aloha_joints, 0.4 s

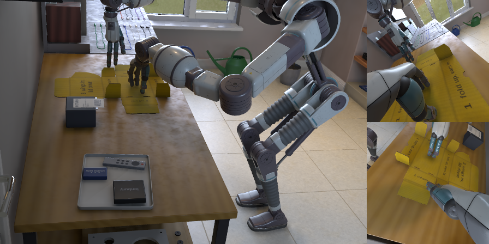R joints 118 47 -91 78 90 -84 -47, 805 -364 845, -12 -55 -83, 18 81 -56, 34, tips 72 128 91, 38 178 119, 6 186 129. L joints 93 33 -67 97 77 -62 -20, 729 -29 783, 1 0 -100, -26 97 0, 61, tips 22 -17 153, 30 -98 154, 6 -100 154. Torso joints 355. Base. Camera 1027 1817 1633, -24 -85 -48, -97 22 9
[1.615, 0.571, -1.178, 1.692, 1.350, -1.087, -0.343, 0.51, 0.022, -0.017, 0.153, 0.030, -0.098, 0.154, 0.006, -0.100, 0.154, 2.057, 0.819, -1.581, 1.360, 1.565, -1.458, -0.820, 0.28, 0.072, 0.128, 0.091, 0.038, 0.178, 0.119, 0.006, 0.186, 0.129, 0.355, 0.000, 0.000, 0.000]

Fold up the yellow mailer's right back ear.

[1.597, 0.572, -1.183, 1.681, 1.345, -1.069, -0.361, 0.54, 0.022, -0.015, 0.154, 0.030, -0.101, 0.154, 0.006, -0.100, 0.154, 2.095, 0.802, -1.585, 1.362, 1.595, -1.485, -0.810, 0.33, 0.073, 0.127, 0.092, 0.038, 0.178, 0.119, 0.008, 0.197, 0.115, 0.354, 0.000, 0.000, 0.000]
